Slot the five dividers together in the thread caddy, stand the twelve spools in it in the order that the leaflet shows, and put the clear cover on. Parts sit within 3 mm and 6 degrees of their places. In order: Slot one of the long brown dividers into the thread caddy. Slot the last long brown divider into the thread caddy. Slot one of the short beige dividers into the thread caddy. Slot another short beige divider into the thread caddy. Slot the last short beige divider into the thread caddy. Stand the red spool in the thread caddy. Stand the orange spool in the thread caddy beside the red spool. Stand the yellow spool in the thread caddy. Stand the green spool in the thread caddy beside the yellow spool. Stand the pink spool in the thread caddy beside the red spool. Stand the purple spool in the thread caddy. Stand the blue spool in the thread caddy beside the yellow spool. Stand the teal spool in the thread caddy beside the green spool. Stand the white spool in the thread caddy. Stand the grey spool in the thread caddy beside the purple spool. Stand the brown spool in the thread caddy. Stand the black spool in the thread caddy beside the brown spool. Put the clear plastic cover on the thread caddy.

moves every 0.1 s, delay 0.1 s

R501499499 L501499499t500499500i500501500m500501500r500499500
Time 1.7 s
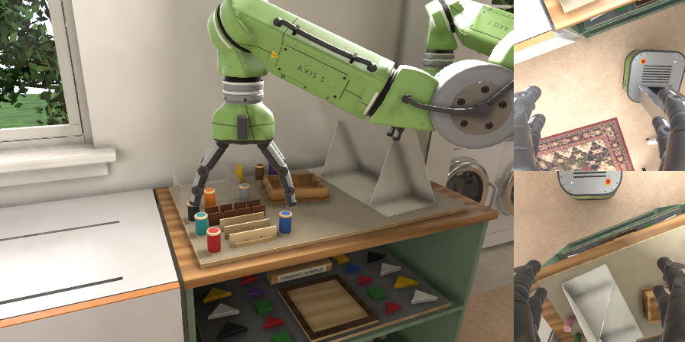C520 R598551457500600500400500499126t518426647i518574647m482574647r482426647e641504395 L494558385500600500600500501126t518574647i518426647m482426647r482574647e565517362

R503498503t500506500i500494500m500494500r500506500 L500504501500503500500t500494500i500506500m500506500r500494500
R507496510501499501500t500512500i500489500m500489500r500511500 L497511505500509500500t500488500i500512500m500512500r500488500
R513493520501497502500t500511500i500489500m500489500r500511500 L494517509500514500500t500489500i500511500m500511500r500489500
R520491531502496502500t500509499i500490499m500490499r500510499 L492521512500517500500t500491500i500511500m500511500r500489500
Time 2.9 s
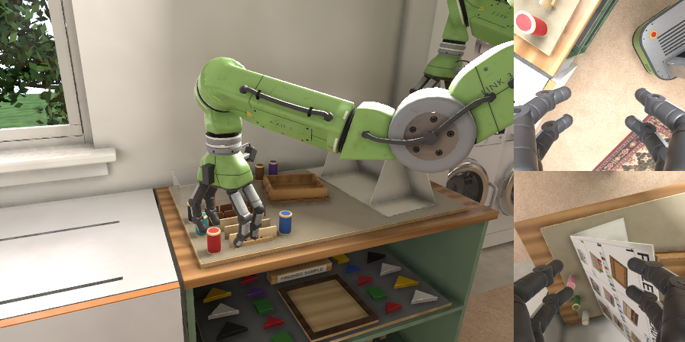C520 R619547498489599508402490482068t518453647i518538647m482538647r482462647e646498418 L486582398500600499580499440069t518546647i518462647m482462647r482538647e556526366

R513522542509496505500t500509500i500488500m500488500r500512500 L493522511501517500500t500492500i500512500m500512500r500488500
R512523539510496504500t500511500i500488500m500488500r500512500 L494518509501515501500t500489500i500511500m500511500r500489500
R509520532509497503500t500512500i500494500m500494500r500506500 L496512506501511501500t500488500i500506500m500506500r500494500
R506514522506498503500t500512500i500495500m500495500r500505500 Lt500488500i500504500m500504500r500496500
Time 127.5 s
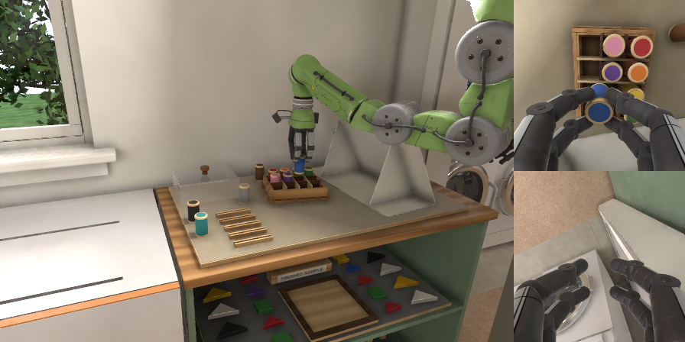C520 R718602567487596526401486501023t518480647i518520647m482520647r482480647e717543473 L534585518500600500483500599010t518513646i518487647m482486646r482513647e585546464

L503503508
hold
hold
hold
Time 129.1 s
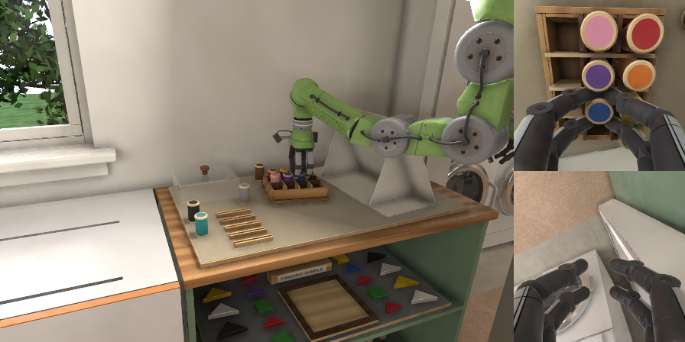C520 R718601567487596526401486501023t518480647i518520647m482520647r482480647e717544473 L535602522501600501484499599010t518513646i518487647m482486646r482513647e585555465

L501498498t500499500i500501500m500501500r500499500
Lt500501500i500499500m500499500r500501500
L500498499t500502500i500499500m500499500r500501500
L500498499t500502500i500498500m500498500r500502500
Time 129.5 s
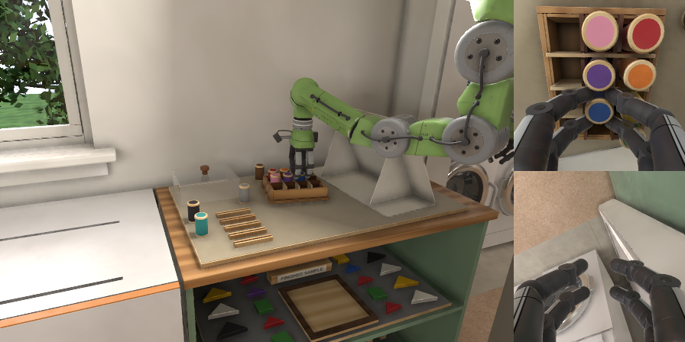C520 R718601567487596526401486501023t518480647i518520647m482520647r482480647e717544473 L535601522500600501484499599012t518514646i518486647m482485646r482515647e585555465

L501497499t500503500i500497500m500497500r500502500
L501495499t500504500i500494500m500495500r500506500
L501492499t500504500
L501487499m500498500r500503499
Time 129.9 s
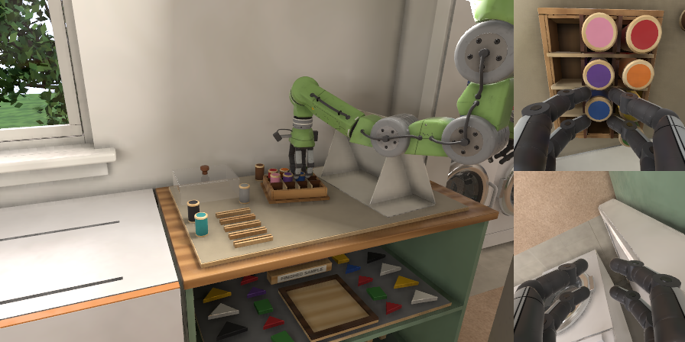C520 R718601567487596526401486501023t518480647i518520647m482520647r482480647e717544473 L535600522500600501484499599020t518518646i518482647m482482646r482518647e585554465

L499484497i500499499
L489486487
L477491476
L467496466
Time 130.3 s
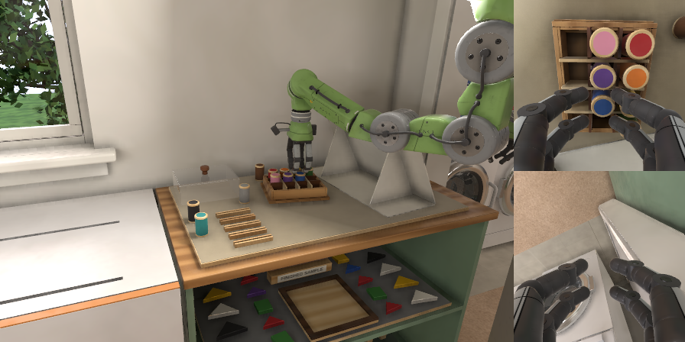C520 R718602567487596526401486501023t518480647i518520647m482520647r482480647e717544473 L532595519500600501484499599024t518520646i518480646m482480646r482520646e584551465

L461499461
L460500459499500500500
L460501458
L460500459
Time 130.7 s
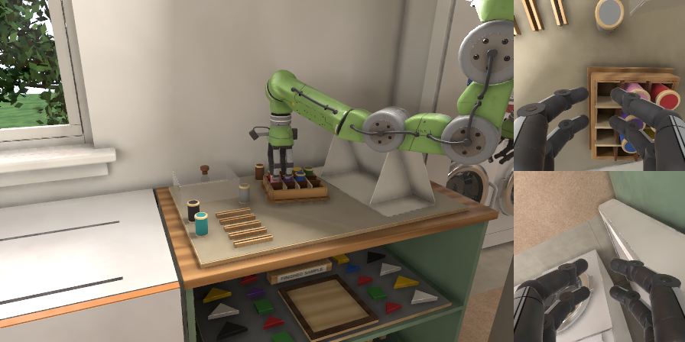C520 R717601567487596526401486501023t518480647i518520647m482520647r482480647e717544473 L515595503501600501484500599024t518520646i518480646m482480646r482520646e577549460

L460499459
L460498459
L460499459
L460499459
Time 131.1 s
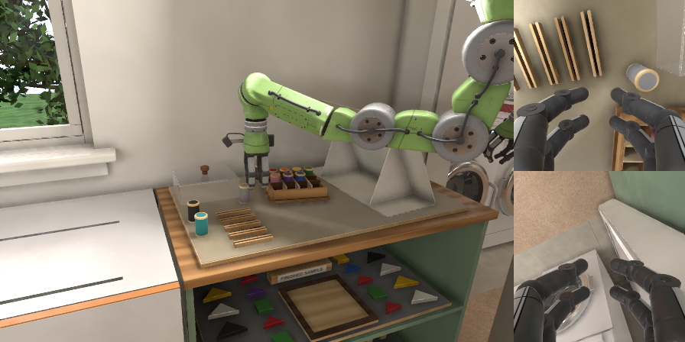C520 R718601567487596526401486501023t518480647i518520647m482520647r482480647e717544473 L498595486501600500484500599024t518520646i518480646m482480646r482520646e568546455

L460499459
L460498459500500502500
L460497459
L461497460
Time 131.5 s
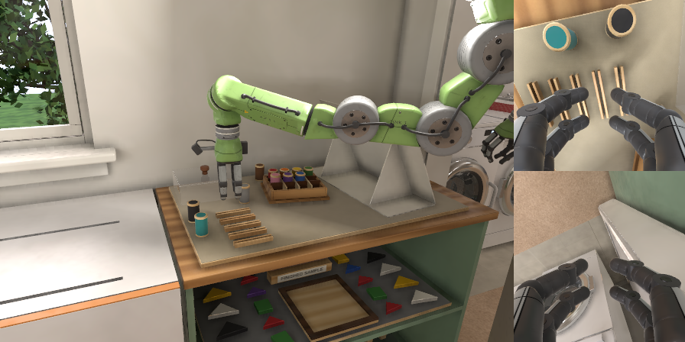C520 R717601567487596526401486501023t518480647i518520647m482520647r482480647e717543473 L480595469501600500484500599024t518520646i518480646m482480646r482520646e555542450

L464497464
L473500473
L483503483
L493503492
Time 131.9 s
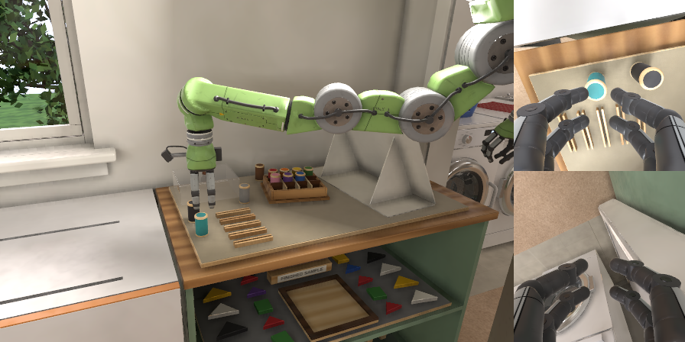C520 R717601567487596526401486501023t518480647i518520647m482520647r482480647e717543473 L466595456501600500484500599024t518520646i518480646m482480646r482520646e543534444

hold
L501499499
hold
L501500499t500502500i500498500m500498500r500502500
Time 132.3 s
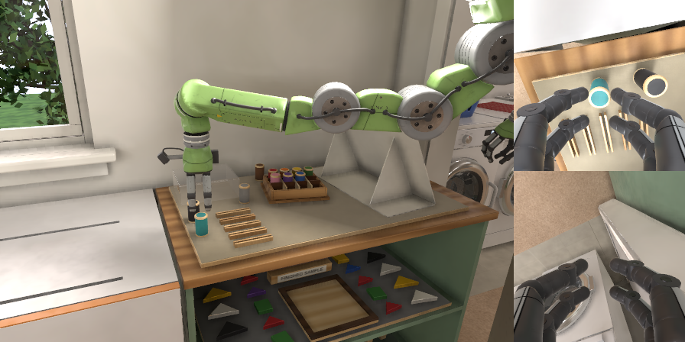C520 R718602567487596526401486501023t518480647i518520647m482520647r482480647e717543474 L465596455500600500484500599024t518520646i518480646m482480646r482520646e542534444

L501505499
L501510499
L501513499
L501514500
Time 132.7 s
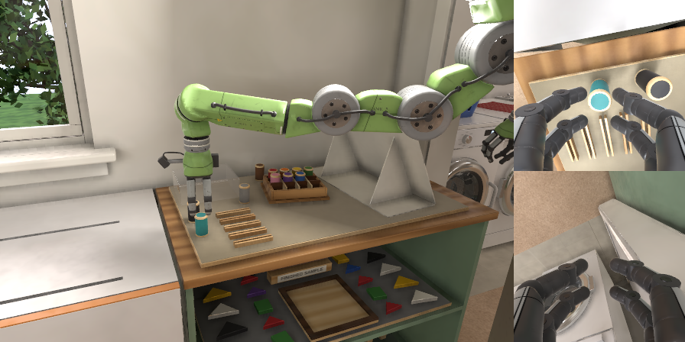C520 R717601567487596526401486501023t518480647i518520647m482520647r482480647e717543473 L465599455500600500484500599027t518522646i518478646m482479646r482522646e542535444

L502514500
L501511499
L501505498
hold
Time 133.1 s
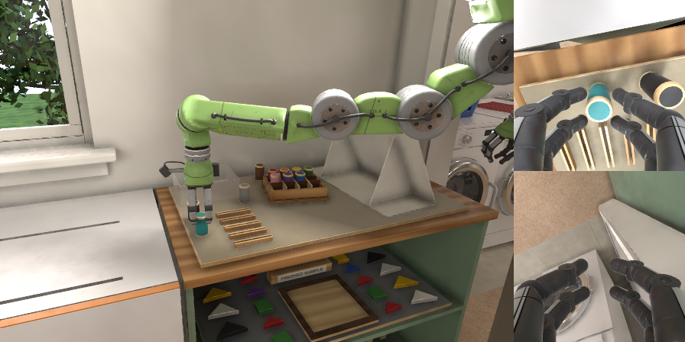C520 R718601567487596526401486501023t518480647i518520647m482520647r482480647e717543473 L465604455500600500484500599028t518522646i518478646m482479646r482522646e542537444

L501499499
hold
Lt500497500i500502500m500502500r500498500
L501500499t500495500i500504500m500504500r500496500
hold
Lt500495500i500504500m500504500r500496500
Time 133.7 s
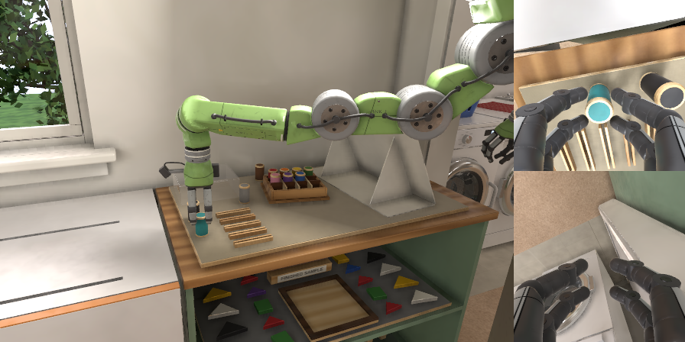C520 R718601567487596526401486501023t518480647i518520647m482520647r482480647e717543473 L465605455500600500484500599023t518519646i518480646m482480646r482520646e542538444

Lt500495500i500504500m500504500r500496500
Lt500495500i500504500m500504500r500496500
Lt500495500i500504500m500504500r500496500
Lt500501500i500504500m500499500r500496500
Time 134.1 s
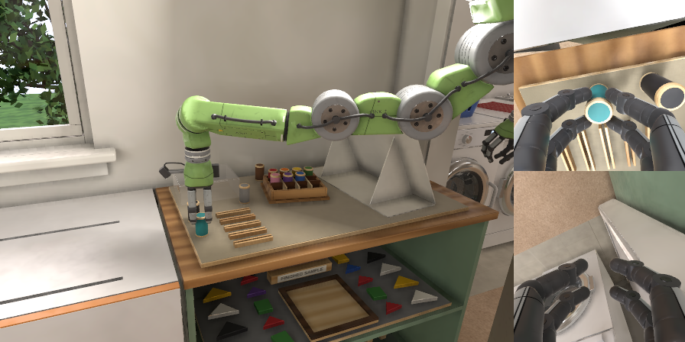C520 R718601567487596526401486501023t518480647i518520647m482520647r482480647e717543473 L465605455500600500484500599013t518513647i518484646m482484646r482516646e542538444

Li500504500r500496500
Lt500496499i500502499m500504499r500498499
L501498499i500503498m500506498r500497498
L502491500
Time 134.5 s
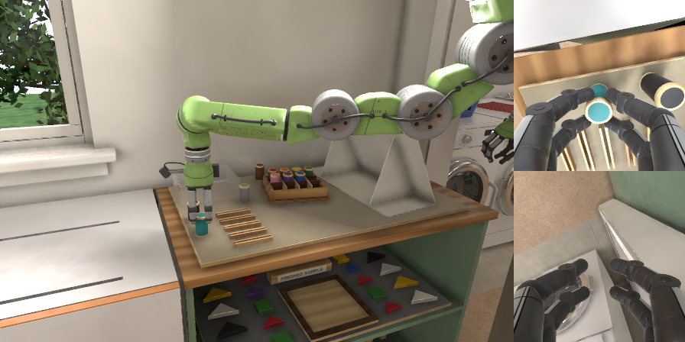C520 R718601567487596526401486501023t518480647i518520647m482520647r482480647e717543473 L465605455500600500484500599011t519513647i518486647m482484647r482514647e542538444

L504482502
L513472509i500503499
L523466518
L532469526
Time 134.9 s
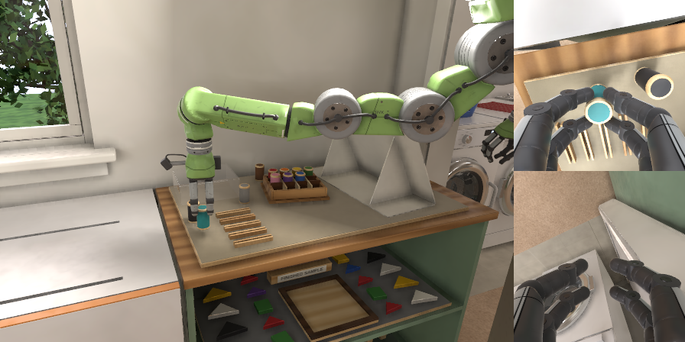C520 R717601567487596526401486501023t518480647i518520647m482520647r482480647e717543474 L467598457500600500484500599009t519511647i518486646m482485646r482514646e544537444

L538476531
L542483534
L542487535
L542491536
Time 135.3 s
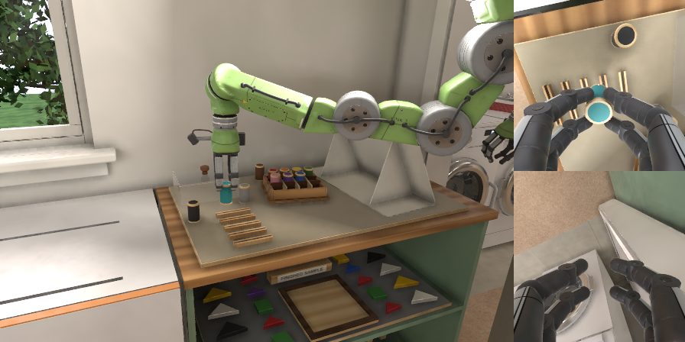C520 R718602567487596526401486501023t518480647i518520647m482520647r482480647e717543474 L482587470499600500484499599009t519511647i518486646m482485646r482514646e556539449

L544495536
L544497536
L544498537
L544499537
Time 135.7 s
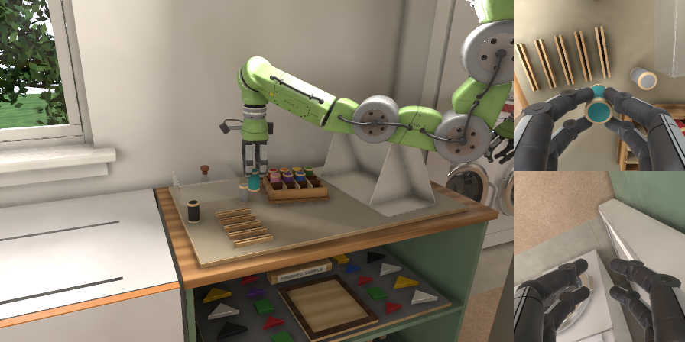C520 R718601567487596526401486501023t518480647i518520647m482520647r482480647e717543473 L500585485499600500484500599009t519511647i518486646m482485646r482514646e569542454

L544499536
L544499536
L543498536
L543498537
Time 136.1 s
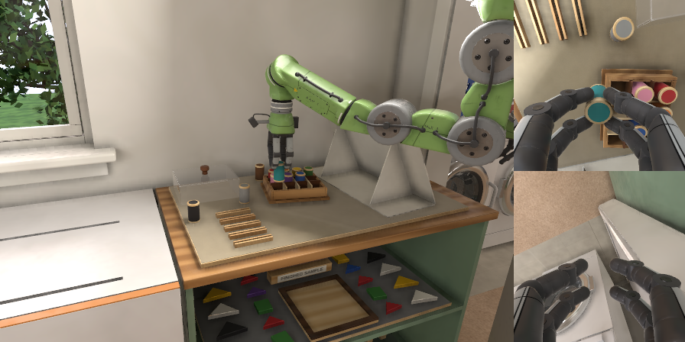C520 R718601567487596526401486501023t518480647i518520647m482520647r482480647e717543473 L519585501499600500484500599009t519511647i518486646m482485646r482514646e579544458

L543498537500500499500
L541500535
L537500531
L528503523
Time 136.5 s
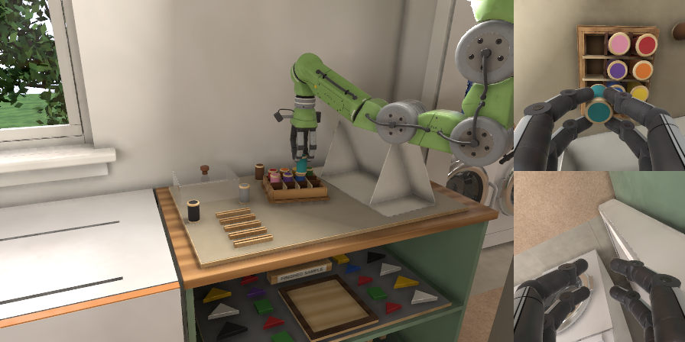C520 R718601567487596526401486501023t518480647i518520647m482520647r482480647e717544473 L536584516499600499484500599009t519511647i518486646m482485646r482514646e587545462

L518505514
L509504506
hold
hold
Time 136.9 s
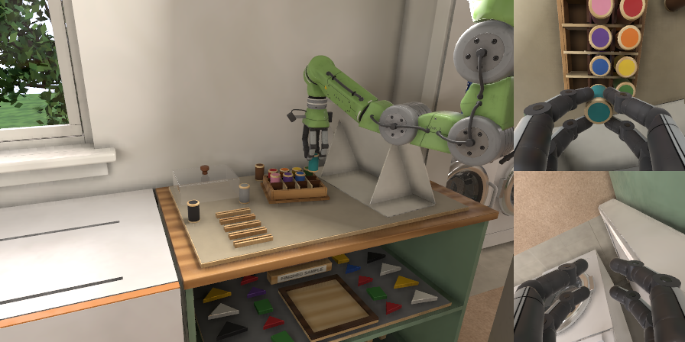C520 R718602567487596526401486501023t518480647i518520647m482520647r482480647e717544473 L545586524500600500484500599009t519511647i518486646m482485646r482514646e590547465

hold
hold
L500506499501500501500
L500513500502500502500
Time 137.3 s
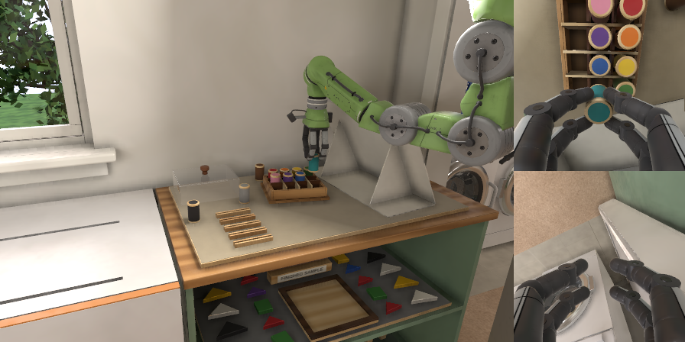C520 R718601567487596526401486501023t518480647i518520647m482520647r482480647e717544473 L545586524500600500484500599009t519511647i518486646m482485646r482514646e590547465

L500519499
L501521499
L501522498
L501520499
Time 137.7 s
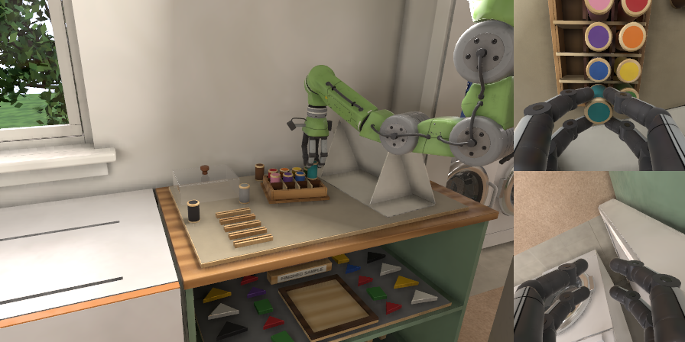C520 R718601567487596526401486501023t518480647i518520647m482520647r482480647e717544473 L545594524498600501484498599009t519511647i518486646m482485646r482514646e590554464

L500515499
L500510499
L501505498
L501501498
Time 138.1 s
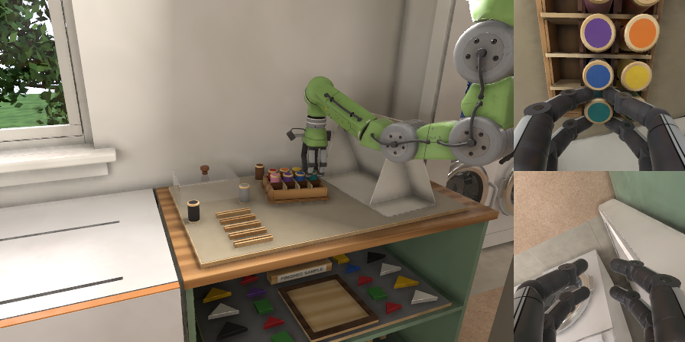C520 R718601567487596526401486501023t518480647i518520647m482520647r482480647e717544473 L545601524498600501484498599009t519511647i518486646m482485646r482514646e591558464

hold
hold
Lm500504499r500497499
L501498499t500500499i500501500m500502500r500499500
Lt500505499i500497500m500498500r500503500
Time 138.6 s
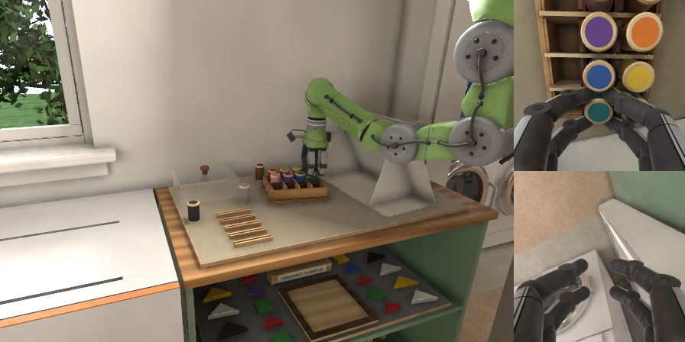C520 R718601567487596526401486501023t518480647i518520647m482520647r482480647e717544473 L545602524498600501484498599009t519511647i518486646m482485646r482514646e591558463

L501498499t500508499i500494500m500495500r500506500
L500497499t500508500m500495500r500506500
L500496499t499506501r500505501
L500495498t500502500r500502500
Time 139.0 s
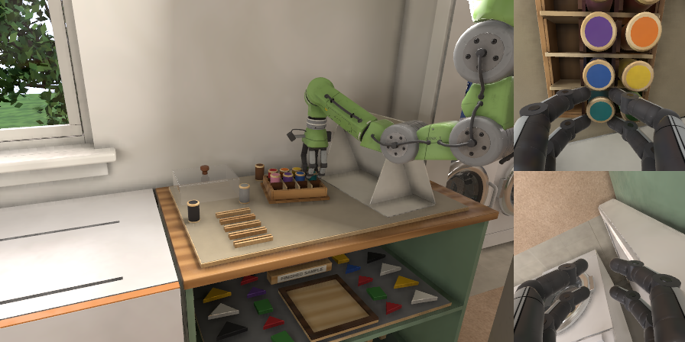C520 R718601567487596526401486501023t518480647i518520647m482520647r482480647e717544473 L545601524498600501484498599021t519519646i518481646m482481646r482518646e591558463

L501493498
L501488499t500499500
L501482500
L501472501500499500500
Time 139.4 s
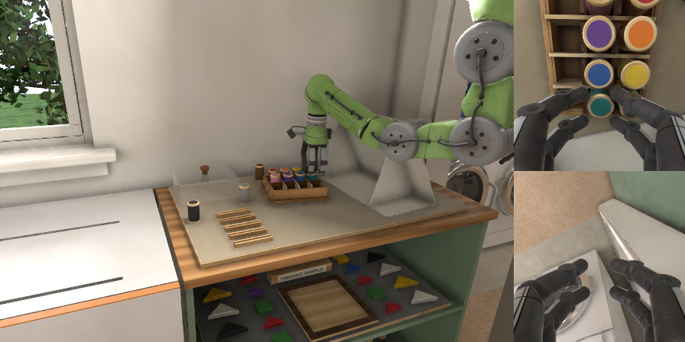C520 R718601567487596526401486501023t518480647i518520647m482520647r482480647e717544473 L545598524498600502484498599025t519521646i518480646m482480647r482520646e591556464

L502463503501498500500
L503455510502496500500
L504451517502494500500
L505451524503491500500
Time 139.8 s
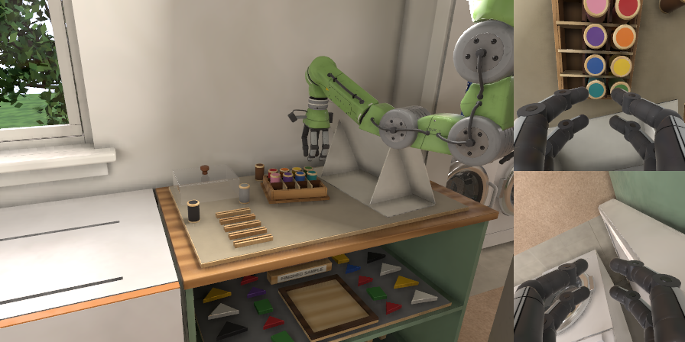C520 R718601567487596526401486501023t518480647i518520647m482520647r482480647e717544473 L545584526498600503481497598024t518520647i518480646m482480647r482520646e590548466

L507453528504489499500
L510455531504488499500
L513456532504488499500
L518459531503488499500
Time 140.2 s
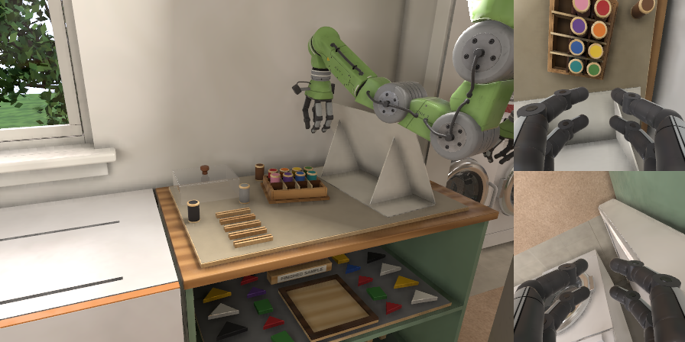C520 R717601567487596526401486501023t518480647i518520647m482520647r482480647e717544473 L548564538498600507466493594024t518520647i518480646m482480647r482520646e587534475

L523461530503488499500
L529465530503488499500
L534471530503487499500
L539484530502487499500
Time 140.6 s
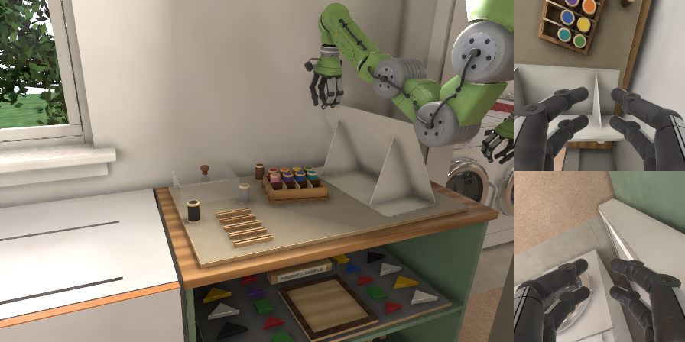C520 R718601567487596526401486501023t518480647i518520647m482520647r482480647e717544473 L557548552498599510450490586024t518520647i518480646m482480647r482520646e589521484

Re500500502 L542499530501487499500e517497522
L542513529500487498500e518505520
Re500497503 L540522526499488498500e517512519
L538529524499488498500e516516517
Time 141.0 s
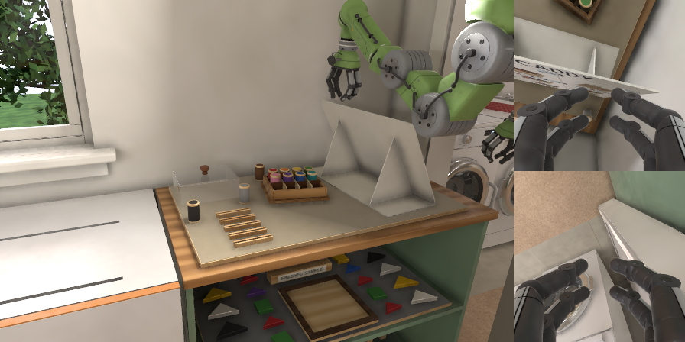C520 R718601567487596527401486501023t518480647i518520647m482520647r482480647e717544473 L574547565498599510434491574024t518520647i518480646m482480647r482520646e596518492

Re500498502 L537532523500488498500e516517517
L536534522500488498500
L535534522501488498500
L534536521501488497500
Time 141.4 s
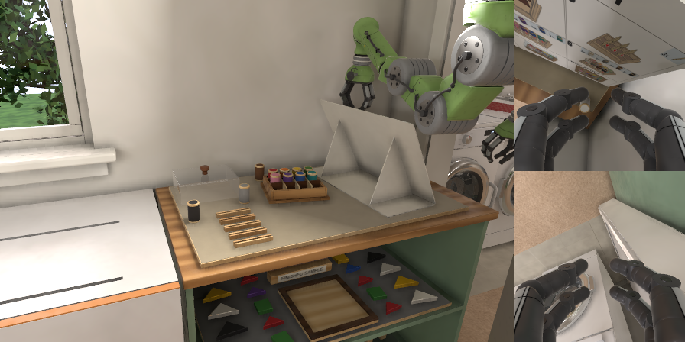C520 R718601567487596526401486501023t518480647i518520647m482520647r482480647e717544473 L590560576499600507421495562024t518520647i518480646m482480647r482520646e603525499

L533538520501488497500
L532539520502488497500
L531540519502489497500
L526541515502490497500
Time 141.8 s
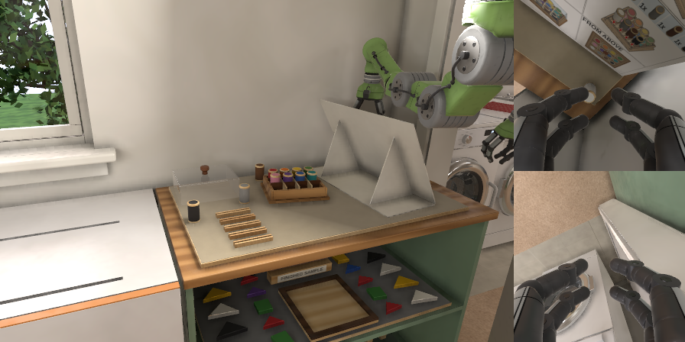C520 R718601567487596526401486501023t518480647i518520647m482520647r482480647e717544473 L604576586501600507412498547024t518520647i518480646m482480647r482520646e609534506

L521540512502492498500
L513533507502495499500
L506522502
L501511499
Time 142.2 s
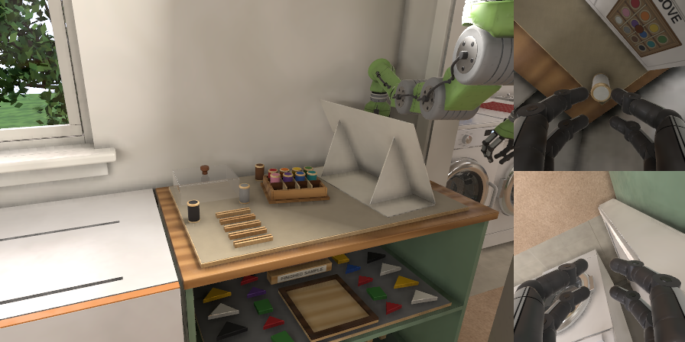C520 R718601567487596526401486501023t518480647i518520647m482520647r482480647e717544473 L613592592503600508407500536024t518520647i518480646m482480647r482520646e613538509

L500504498501500499500
hold
hold
hold
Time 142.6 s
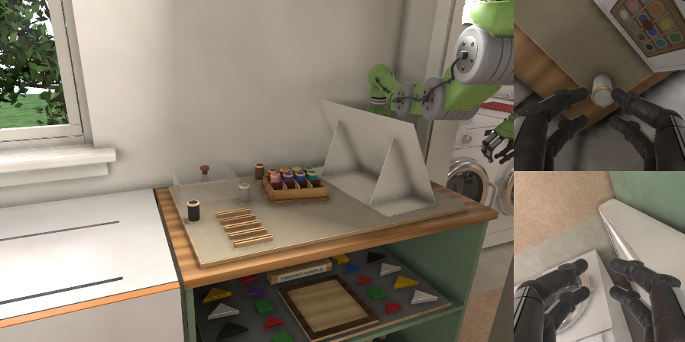C520 R718601567487596526401486501023t518480647i518520647m482520647r482480647e717544473 L614596592504600509406501535024t518520647i518480646m482480647r482520646e613540509

hold
L500498498
L500498497
L500498497
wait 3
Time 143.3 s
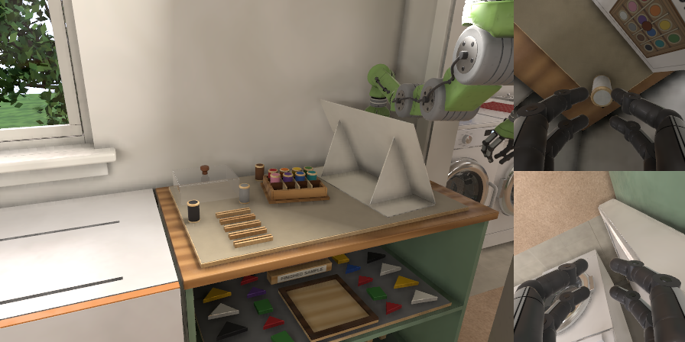C520 R718601567487596526401486501023t518480647i518520647m482520647r482480647e717544473 L613595592504599509407500536024t518520647i518480646m482480647r482520646e612541508

Re501494502 L499504500t500502500i500498500m500498500r500502500e500491502
L498509502500499501500e500490503
Re500496502 L499513501e500496504
L500515499
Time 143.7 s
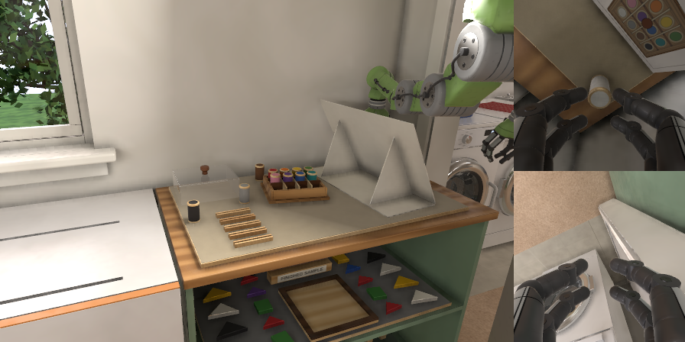C520 R718601567487596526401486501023t518480647i518520647m482520647r482480647e717543473 L613598593503600509406500535027t518522647i518478646m482478647r482522646e612538509

L501513499
L500510498
L500506497
hold
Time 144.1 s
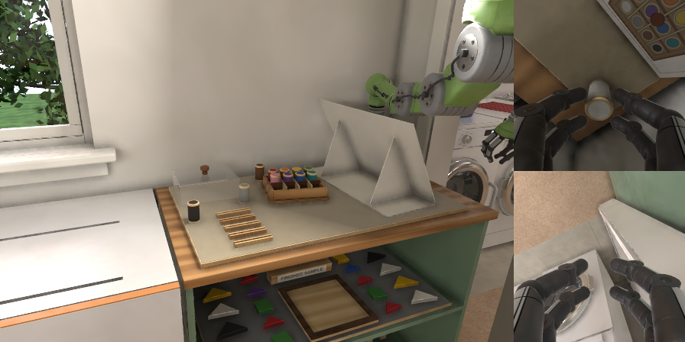C520 R718601567487596526401486501023t518480647i518520647m482520647r482480647e717543473 L613604593503600509406500535028t518522647i518478646m482478647r482522646e612540509

L501499498
hold
Lt500497500i500502500m500503500r500498500
Lt500495500i500504500m500505500r500496500
L500499498t500495500m500505500
Lt500495500i500504500m500505500r500496500
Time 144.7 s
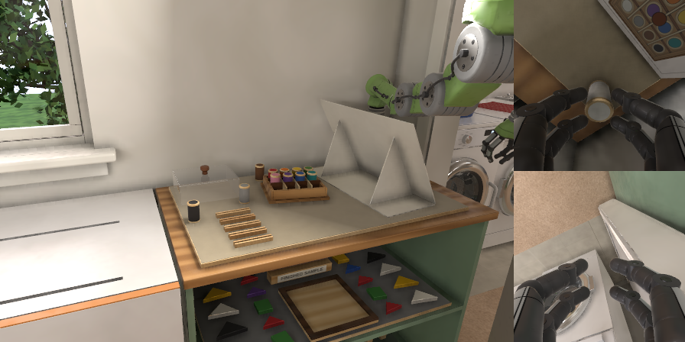C520 R718601567487596526401486501023t518480647i518520647m482520647r482480647e717543473 L613604593503600509406500535024t518519647i518480646m482480647r482521646e612540509

Lt500495500i500504500m500505500r500496500
Lt500495500i500504500m500505500r500496500
Lt500497500i500504500m500505500r500496500
Lt500500499i500500501m500500499r500496500
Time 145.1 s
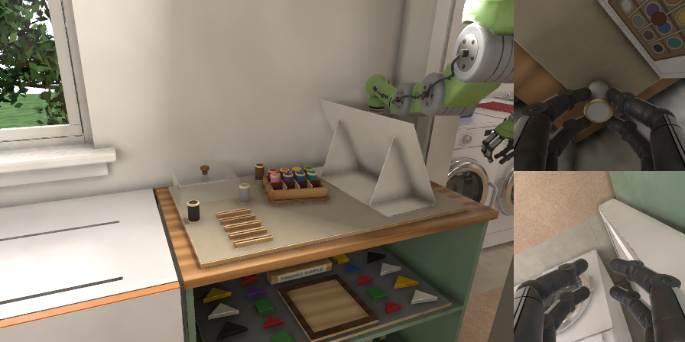C520 R718601567487596526401486501023t518480647i518520647m482520647r482480647e717543473 L613605593503600509406500535014t518514647i518484647m482485647r482516646e612540509

Li500499500m500499500r500496501
Lr500496500
L501498498i500502499m500501500r500499500
L501490497t500497499i500506498m500505498r500497498
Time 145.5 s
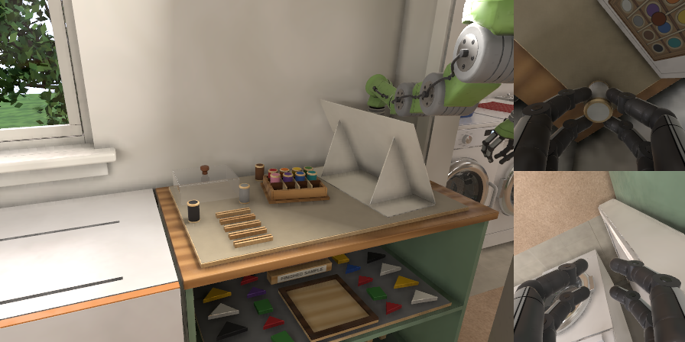C520 R718601567487596526401486501023t518480647i518520647m482520647r482480647e717543473 L613605593503600509406500535015t518514646i518483647m482485647r482512647e612540509

L500480497r500497498
L497465496
L493454493500499500500i500504499
L488448490500498500500
